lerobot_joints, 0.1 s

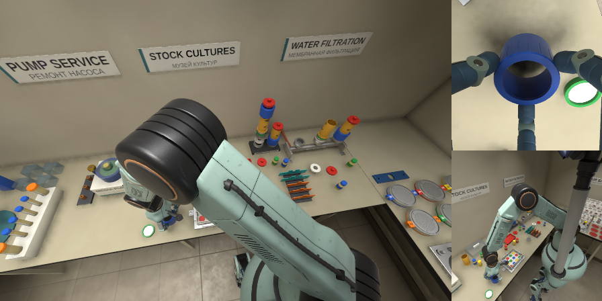R joints -56 45 106 -10 26 -53, 259 411 54, 0 0 -100, -46 89 0, 55, tips 0 -35 146, 31 17 146, -31 17 146. Torso joints 307. Base. Head -9 54. Camera 42 200 769, 57 -9 -81, -15 -99 0
{"j1.pos": -55.9, "j2.pos": 44.9, "j3.pos": 105.6, "j4.pos": -10.1, "j5.pos": 26.4, "j6.pos": -52.7, "grip.pos": 38, "thumb_x.pos": 0.0, "thumb_y.pos": -35.5, "thumb_z.pos": 146.1, "index_x.pos": 30.7, "index_y.pos": 17.4, "index_z.pos": 146.2, "middle_x.pos": -30.5, "middle_y.pos": 17.3, "middle_z.pos": 146.2, "t1.pos": 307.0, "forward.pos": 0.0, "left.pos": 0.0, "turn_left.pos": 0.0, "pan.pos": -8.6, "tilt.pos": 54.4}

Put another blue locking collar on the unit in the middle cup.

{"j1.pos": -54.4, "j2.pos": 40.7, "j3.pos": 108.4, "j4.pos": -9.4, "j5.pos": 27.7, "j6.pos": -54.9, "grip.pos": 28, "thumb_x.pos": 0.0, "thumb_y.pos": -28.9, "thumb_z.pos": 144.5, "index_x.pos": 20.6, "index_y.pos": 12.0, "index_z.pos": 143.1, "middle_x.pos": -19.6, "middle_y.pos": 11.2, "middle_z.pos": 142.7, "t1.pos": 307.1, "forward.pos": 0.0, "left.pos": -0.2, "turn_left.pos": 0.0, "pan.pos": -8.6, "tilt.pos": 54.4}
